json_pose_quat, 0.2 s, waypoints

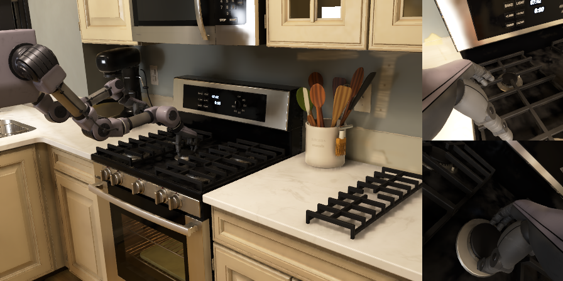R 669 -212 18, 1 0 -100, 100 1 1, 68, tips 15 6 125, 24 90 126, 5 88 124, -12 43 55, -28 40 51. L 677 96 114, 0 -44 -90, -100 0 0, 96, tips 15 10 124, 26 -103 125, 5 -103 125, -16 -103 122, -39 -98 105. Base. Camera -628 -1744 651, 66 70 -28, 72 -70 -5
{"right": {"position": [0.669, -0.212, 0.018], "rotation": [0.003, 0.703, 0.711, 0.001], "gripper": 0.068, "thumb": [0.015, 0.006, 0.125], "index": [0.024, 0.090, 0.126], "middle": [0.005, 0.088, 0.124], "ring": [-0.012, 0.043, 0.055], "little": [-0.028, 0.040, 0.051]}, "left": {"position": [0.677, 0.096, 0.114], "rotation": [0.160, 0.689, -0.689, 0.159], "gripper": 0.096, "thumb": [0.015, 0.010, 0.124], "index": [0.026, -0.103, 0.125], "middle": [0.005, -0.103, 0.125], "ring": [-0.016, -0.103, 0.122], "little": [-0.039, -0.098, 0.105]}, "base": [0.000, 0.000, 0.000]}

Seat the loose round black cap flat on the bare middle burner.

{"right": {"position": [0.668, -0.212, 0.017], "rotation": [0.000, 0.704, 0.711, -0.001], "gripper": 0.069, "thumb": [0.015, 0.005, 0.125], "index": [0.024, 0.091, 0.126], "middle": [0.005, 0.089, 0.123], "little": [-0.027, 0.040, 0.051]}, "left": {"middle": [0.005, -0.104, 0.125], "little": [-0.039, -0.099, 0.104]}}
